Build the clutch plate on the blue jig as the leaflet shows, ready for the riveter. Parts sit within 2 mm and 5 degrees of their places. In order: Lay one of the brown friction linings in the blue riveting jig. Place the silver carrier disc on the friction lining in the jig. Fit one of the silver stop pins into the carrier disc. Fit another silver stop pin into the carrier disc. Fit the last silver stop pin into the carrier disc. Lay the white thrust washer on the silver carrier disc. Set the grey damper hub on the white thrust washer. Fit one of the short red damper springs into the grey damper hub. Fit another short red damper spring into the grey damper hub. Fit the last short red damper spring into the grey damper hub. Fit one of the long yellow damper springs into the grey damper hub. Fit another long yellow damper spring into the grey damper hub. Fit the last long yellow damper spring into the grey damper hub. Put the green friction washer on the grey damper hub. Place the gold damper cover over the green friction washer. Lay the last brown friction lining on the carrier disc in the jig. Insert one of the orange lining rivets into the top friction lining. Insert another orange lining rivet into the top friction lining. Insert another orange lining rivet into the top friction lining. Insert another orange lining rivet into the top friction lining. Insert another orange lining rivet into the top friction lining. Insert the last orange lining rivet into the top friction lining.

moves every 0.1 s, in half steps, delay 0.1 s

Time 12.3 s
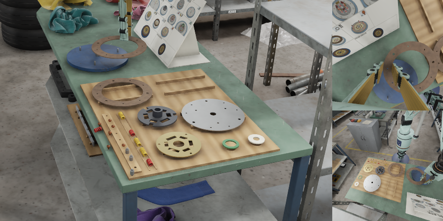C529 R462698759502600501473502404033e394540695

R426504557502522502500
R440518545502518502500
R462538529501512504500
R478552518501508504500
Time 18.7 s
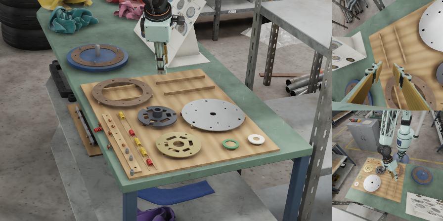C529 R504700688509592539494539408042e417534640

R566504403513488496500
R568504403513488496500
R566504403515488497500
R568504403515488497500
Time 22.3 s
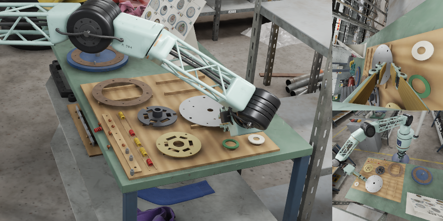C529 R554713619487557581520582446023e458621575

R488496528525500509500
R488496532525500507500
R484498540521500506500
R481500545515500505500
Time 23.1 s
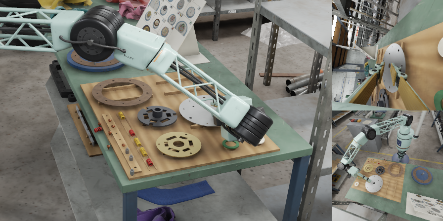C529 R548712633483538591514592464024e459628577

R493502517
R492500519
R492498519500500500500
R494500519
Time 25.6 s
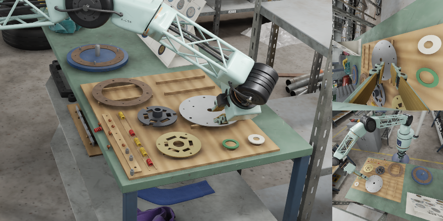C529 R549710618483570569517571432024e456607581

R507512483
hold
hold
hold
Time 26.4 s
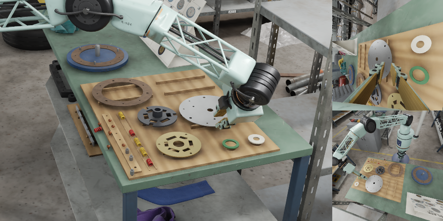C529 R550712616483572568517570430024e456609580

R500524502
R499514506
R498506510
R497500516
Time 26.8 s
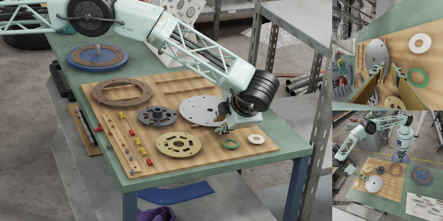C529 R550717617483572568517570431024e457612581

R494500519
R495498515504500501500
R498496510508500502500
R498496508512500502500
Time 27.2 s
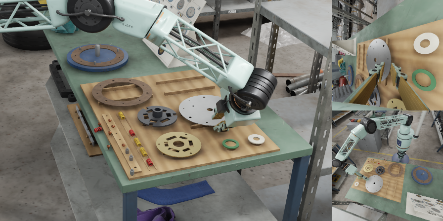C529 R549716620483571569517571432025e457610582

R498492510515500505500
R498492512519500506500
R498494512519500506500
R495492513520500504500
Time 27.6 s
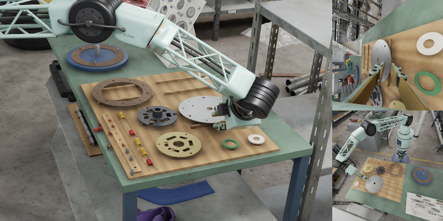C529 R549715622481563575515578439025e458616580

R496494511520500504500
R496494511520500504500
R496494511519500506500
R497492516521500506500
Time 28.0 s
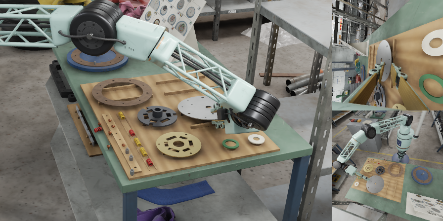C529 R548714624479553582513585449025e459624578

R497496518519500506500
R493498523520500504500
R490496529516500503500
R493500527512502502500
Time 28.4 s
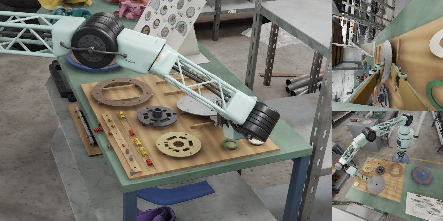C529 R547713628477542588511591459025e459633577

R493498523
R494498519502500500500
R494498519
R496500520
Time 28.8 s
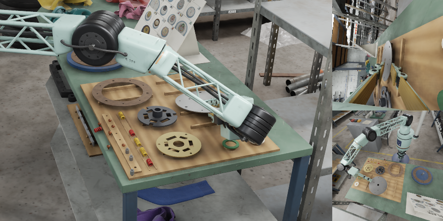C529 R546713633478539590510592463025e460632579

R494498519
R496498522502500500500
R494498521
R496500520
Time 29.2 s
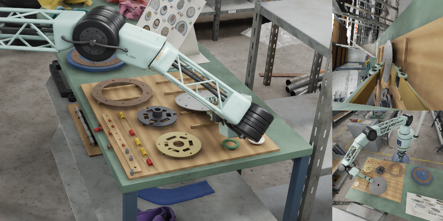C529 R545713637478538590509593463025e460629581

R494498519
R494500519
R495500517
hold
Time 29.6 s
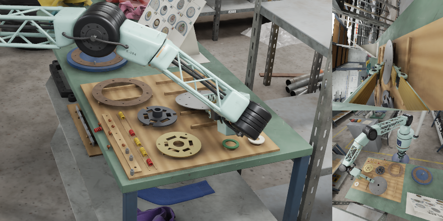C529 R544713640478537590509593464025e460627583

R499500504
hold
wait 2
R502498502507512497500
R505496503511524494500
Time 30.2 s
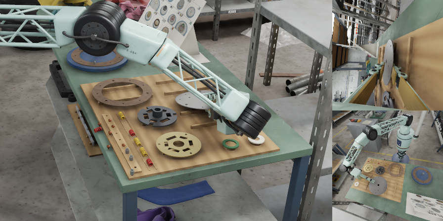C529 R544713641477538590509593464025e460627583

R504494501514532493500
R506494499512532492500
R507496497512532492500
R506496499509530494500
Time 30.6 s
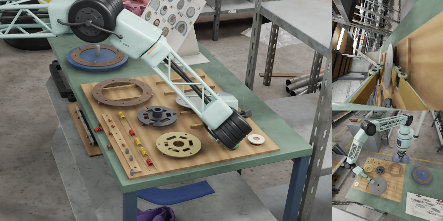C529 R545713642497529596507596472025e457614579

R502496498505520497500
hold
hold
R500500502
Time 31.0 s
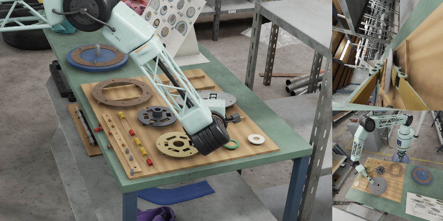C529 R546712641512523596506597476025e456607577

R500500502498500500475
hold
R500498500500500500500
hold
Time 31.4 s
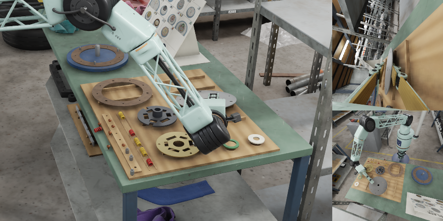C529 R546712642512524596506597475023e456607578

hold
hold
hold
hold
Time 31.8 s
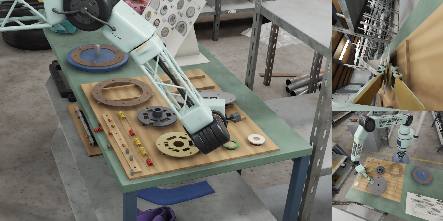C529 R546712642512524596506597475002e456607578

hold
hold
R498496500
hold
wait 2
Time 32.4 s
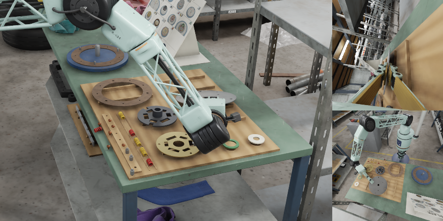C529 R546712642512524596506597475002e455606578

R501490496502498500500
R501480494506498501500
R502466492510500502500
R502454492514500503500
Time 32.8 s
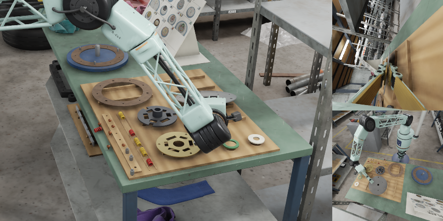C529 R546711641511524596506597475002e455606577

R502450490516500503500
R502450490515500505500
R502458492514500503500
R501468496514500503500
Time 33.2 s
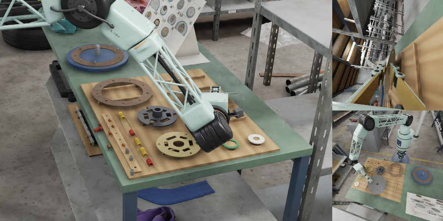C529 R547702639511517598504598483012e454605576

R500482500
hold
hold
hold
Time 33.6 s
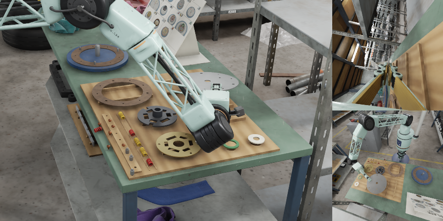C529 R547697639511512599503599487002e454605575

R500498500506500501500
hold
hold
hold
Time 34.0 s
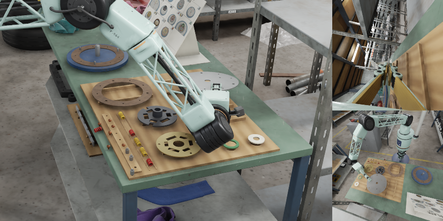C529 R547698639511512599503599488002e454605575

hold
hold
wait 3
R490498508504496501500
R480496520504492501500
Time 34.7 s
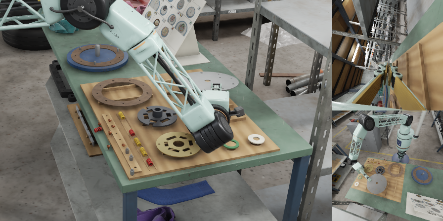C529 R547698639511512599503599488002e454605575

R462496537506486501500
R448494549506482501500
R435494559506478501500
R428492565506474501500
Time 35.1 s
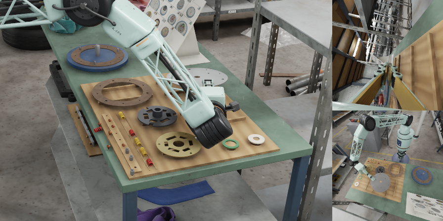C529 R538697647501511599504599489002e455605579

R425492571506472501500
R422492572506472501500
R423494570504472501500
R423494570504472503500
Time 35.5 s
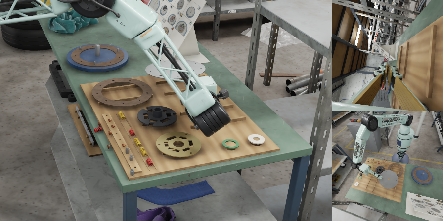C529 R523696661483510598507599491002e456602588

R423494570505472503500
R424494573505474503500
R424494573505476503500
R426494573504476503500
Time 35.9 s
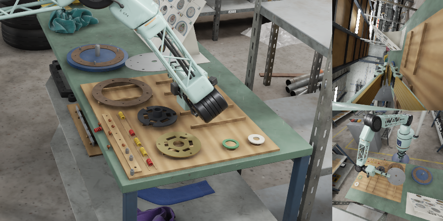C529 R507696676465510593508599493002e457600600

R428496575504476503500
R430496578504478503500
R431496580504482503500
R432496578502484502500
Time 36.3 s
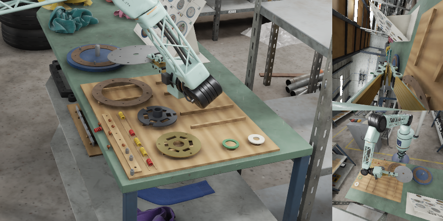C529 R493695692451509587509599494002e457598614

R435498579502484502500
R437498581502484502500
R439500584502488502500
R439498584502490500500
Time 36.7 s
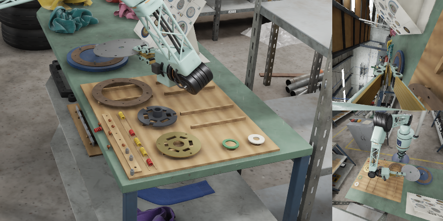C529 R479695708442510581511599495002e455595629

R441498584502490500500
R441500584500488502500
R443500582500488502500
R444500579502490502500
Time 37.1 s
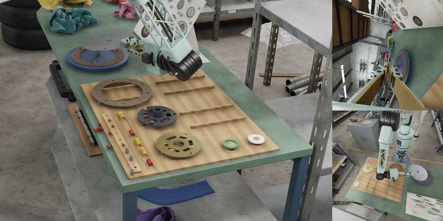C529 R466696728436512576513599495002e450591647

R450500568502492502500
R460504555502494502500
R475514536
R486526522502498502500
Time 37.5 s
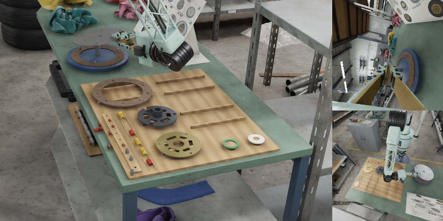C529 R458697739433513573514599495002e448590656

R492530509
R497526504
R500514500
R500504498
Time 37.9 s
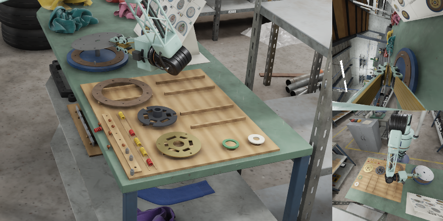C529 R456703741432513572514599495002e448595659

hold
hold
R500496500501500504500
hold
R500498500501500506500
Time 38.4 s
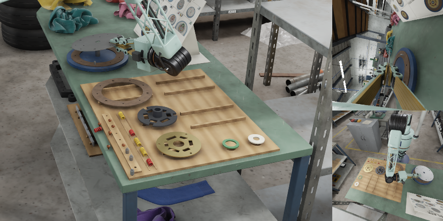C529 R456703741433514573514599495002e448595659

hold
hold
hold
R498504498502500502500
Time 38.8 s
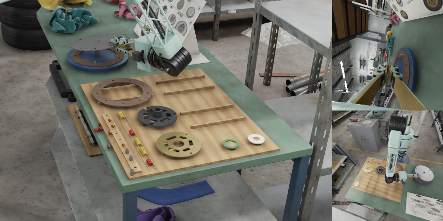C529 R456703741432513572513599494002e449596659

R498510498500500502500
R500514498
R500516498
R500518498
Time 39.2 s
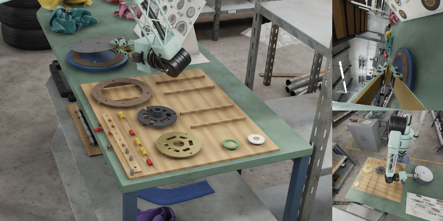C529 R456705741432514572514599493002e449596659

R500518500
R500516498
R502510498
hold
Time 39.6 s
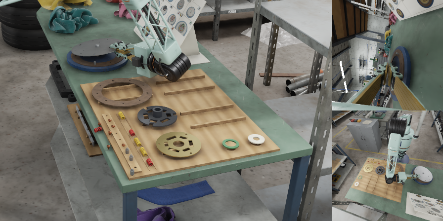C529 R456709741432514572513599494002e450600659

R502500498
hold
hold
R502498498498500498514
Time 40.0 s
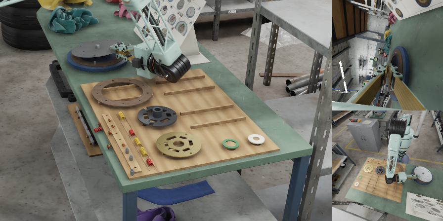C529 R456710741432514572513599494002e450601660

R502494498497500495500
R502490498497500495500
R500492498496502497500
R500494498
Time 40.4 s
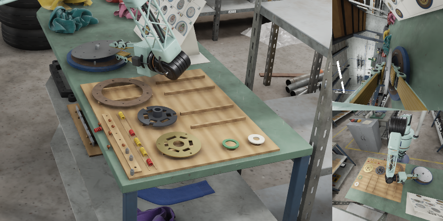C529 R456709741433517572516598492021e449598659

R500494498498500498500
hold
hold
R500498500498500498500
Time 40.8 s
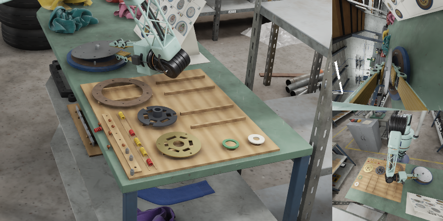C529 R456709741433518572517598491021e449596659

R500502500497500493500
R500504500496500491500
R500506498494500489500
R500508498492500488500
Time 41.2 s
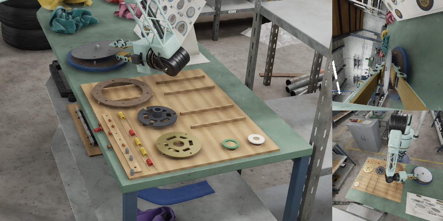C529 R456709741434522572521597489020e448593659

R500508498492500488500
R500510498492500488500
R502508498493500486500
R509504496493500486500
